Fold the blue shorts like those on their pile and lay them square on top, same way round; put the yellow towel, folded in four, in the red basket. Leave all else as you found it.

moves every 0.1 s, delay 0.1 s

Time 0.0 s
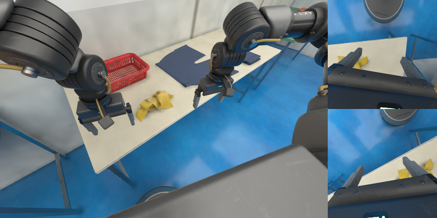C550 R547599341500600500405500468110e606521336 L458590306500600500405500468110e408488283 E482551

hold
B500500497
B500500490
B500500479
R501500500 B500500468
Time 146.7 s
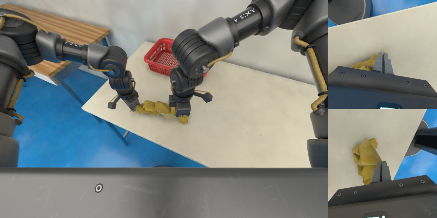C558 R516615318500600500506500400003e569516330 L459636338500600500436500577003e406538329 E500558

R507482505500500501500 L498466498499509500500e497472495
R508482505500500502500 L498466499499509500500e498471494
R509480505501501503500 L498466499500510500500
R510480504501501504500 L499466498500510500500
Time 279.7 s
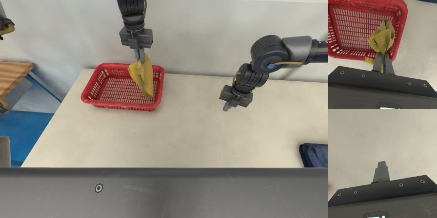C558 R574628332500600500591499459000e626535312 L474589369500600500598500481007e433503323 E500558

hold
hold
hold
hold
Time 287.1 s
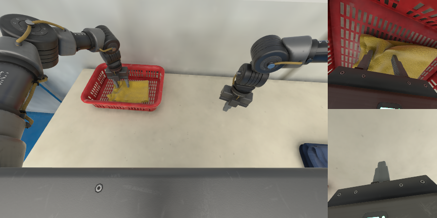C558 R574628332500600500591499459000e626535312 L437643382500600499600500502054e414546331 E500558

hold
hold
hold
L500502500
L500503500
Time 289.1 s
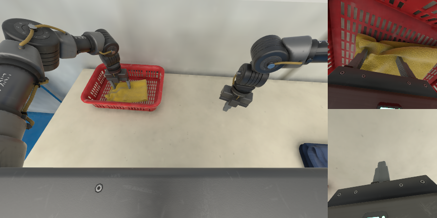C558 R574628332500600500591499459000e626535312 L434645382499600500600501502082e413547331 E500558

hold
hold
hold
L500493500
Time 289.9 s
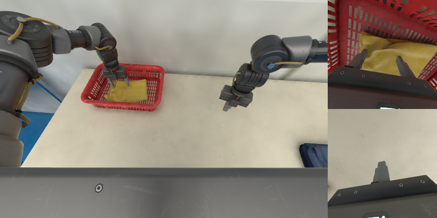C558 R574628332500600500591499459000e626535312 L434636381499600500600501502082e410541330 E500558

L501465494500501499500
L500464491500502500500
L500465488500502500500
L499466486500502500500
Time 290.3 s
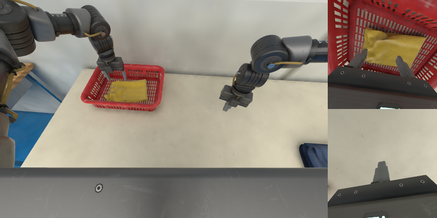C558 R574628332500600500591499459000e626535312 L434622378500600500600500500082e405531327 E500558

L499467484499502500500
L499469483499502500500
L499471483500503500500e489476489
L499476484e491474488
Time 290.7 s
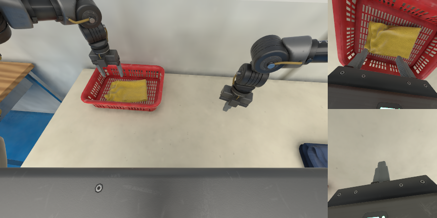C558 R574628332500600499591499459000e626535312 L434609371500600500600500497082e400522323 E500558

L499482486e494479490
L500490491499501500500
hold
hold
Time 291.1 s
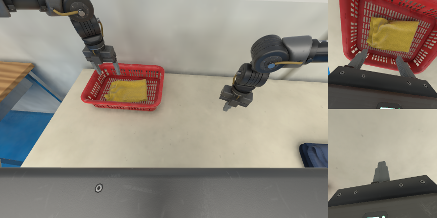C558 R574627332500600500591499459000e626535312 L434603368500600500600500495082e398516321 E500558

hold
hold
hold
L500503506500499500504
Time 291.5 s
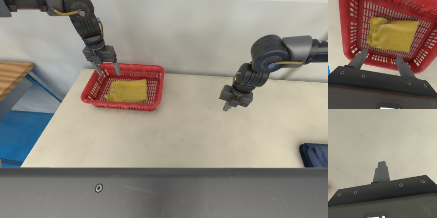C558 R574627332500600500591499459000e626535312 L434604368500600500600500495082e398516321 E500558

L500508513
L500513519500498500500
L501515522500498500500
L501518523500497500500
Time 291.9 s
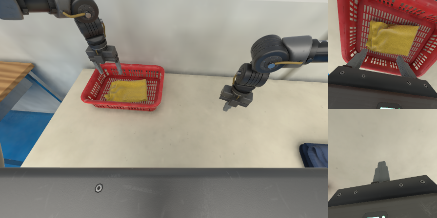C558 R574627332500600500591499459000e626535312 L434608374500600499600500498086e404520324 E500558

L501520521
L501522519501498500500
L500524518501498500500
L500525517
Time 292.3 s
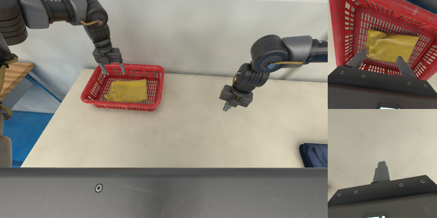C558 R574627332500600500591499459000e626535312 L434617383500600500600500501086e411528329 E500558

L500527515500499500500
L501528512500498500500
L501529510
L500530506
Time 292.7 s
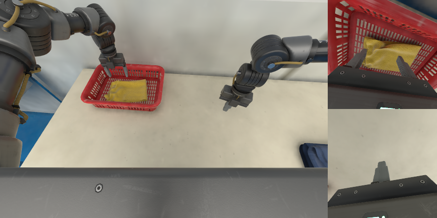C558 R574628332500600500591499459000e626535312 L434628388500600499600500503086e417537332 E500558

L500530504e507526504
L499529502e505525503
L500528501
L500524500
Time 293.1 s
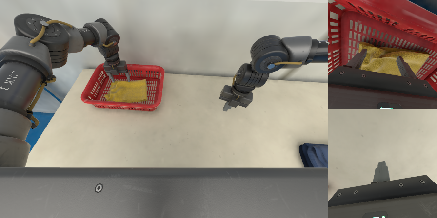C558 R574628332500600500591499459000e626535312 L434641389500600499600500503086e421548333 E500558

L500518500
L500510500
hold
hold
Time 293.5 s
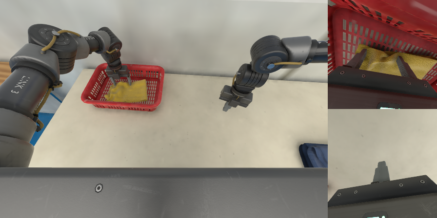C558 R574628332500600500591499459000e626535313 L434645389500600500600500503086e422551333 E500558

hold
L497502500500500500524
L495502500
L493501500
L492501499
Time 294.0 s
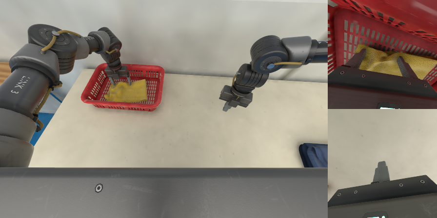C558 R574628332500600500591499459000e626535313 L433646389499600500600501503104e421551333 E500558

hold
hold
hold
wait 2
R500497500500500500540 L499493500
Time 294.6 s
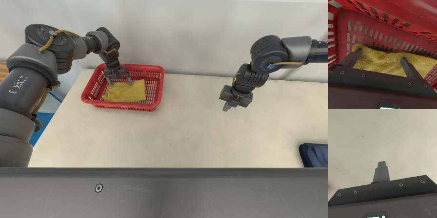C558 R574628332500600500591499459000e626535312 L431646389499600500600501503110e420551333 E500558

R500494500500500500540e499491499 L499483500
R500490500500500500540e500487498 L500472499
R500488499500500500540e498485498 L501466498
R500486499500501500540e500486497 L500464497500501500500
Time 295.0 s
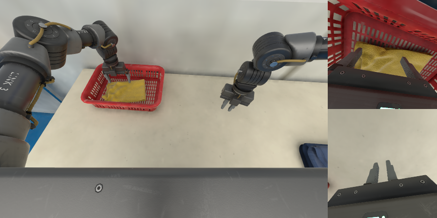C558 R574624332500600500591500459036e626531312 L431636389500600500600500503110e417544332 E500558

R500485500500501500540 L499464495
R500484500500500500540 L497463492500502500500
R500483500500500500540 L495463488
R500482500500500500531 L493463484
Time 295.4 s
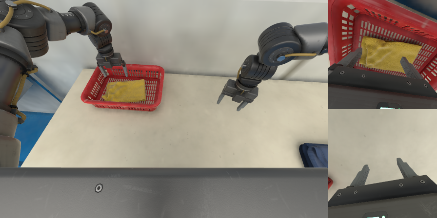C558 R574618332500600500591500458094e626526310 L430621386500600500600500501110e411532329 E500558

R500482500e499483495 L492465481499501500500
R500483499e497479495 L492468480
R500483500e499480494 L491471478500502500500
R499484500e500486495 L490473477
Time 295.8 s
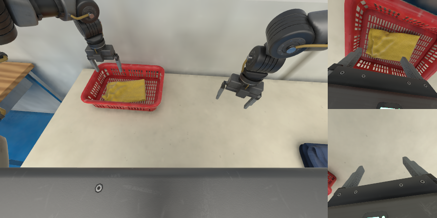C558 R574611332500600500591500458110e625519308 L427607378500600500600500499110e401522324 E500558

R500486499500500500500e500490495 L489475476e478474482
R500486500 L488477473499501499500e479474480
R500487500 L487478470499502500500
R500487500 L485480468
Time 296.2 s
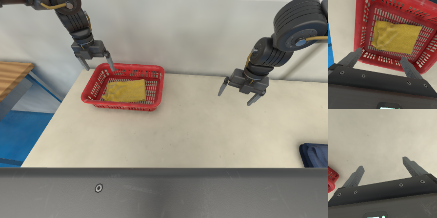C558 R574605332500600500591500458110e625515306 L422597367500600500600500497110e391512315 E500558

R499487500 L484482468500501500500e476481476
R500488500 L484486468499501499500e476482474
R500489500e499487495 L484487467499502500500
R501490500e497486495 L484489467499502500500
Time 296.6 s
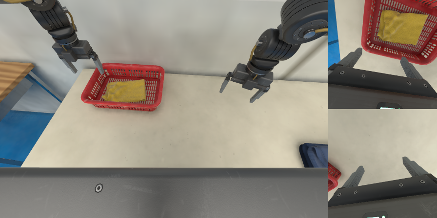C558 R574600332500600500591500458110e625512304 L416591354500600500600500495110e381506305 E500558

R500490500e497486495 L484491468500502500500
R499491500 L485493468
R499492500 L485494469499501500500
R500494500 L487496473499501500500
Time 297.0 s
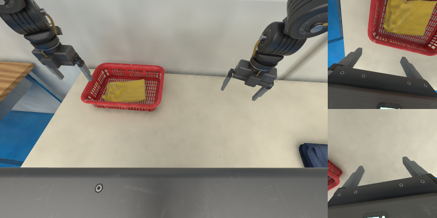C558 R574596333500600500591500458110e624507303 L410588341500600500600500493110e371505295 E500558

R501496500 L490498479499502500500
R501498500 L495499488
hold
R500500500 L500500500
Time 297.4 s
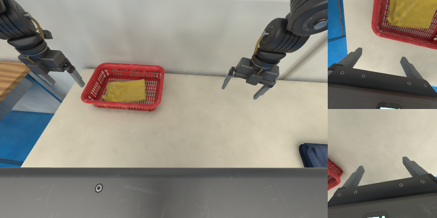C558 R574595332500600500591500458110e624507303 L407588335500600500600500491110e367506290 E500558

hold
hold
hold
hold
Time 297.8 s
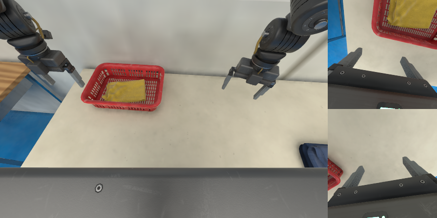C558 R574595332500600500591500458110e624507302 L407588335500600500600500491110e367506290 E500558

hold
hold
hold
hold
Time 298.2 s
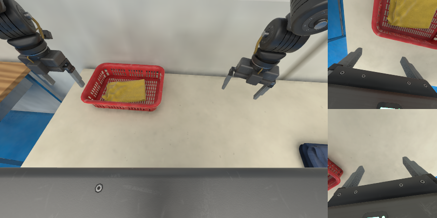C558 R574595332500600500591500458110e624507302 L407588335500600500600500491110e367506290 E500558

hold
hold
hold
hold
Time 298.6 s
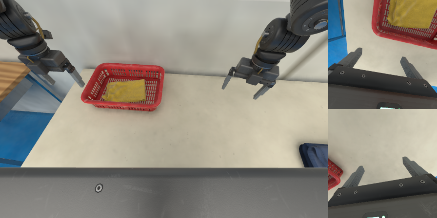C558 R574595332500600500591500458110e624507302 L407588335500600500600500491110e367506290 E500558

done
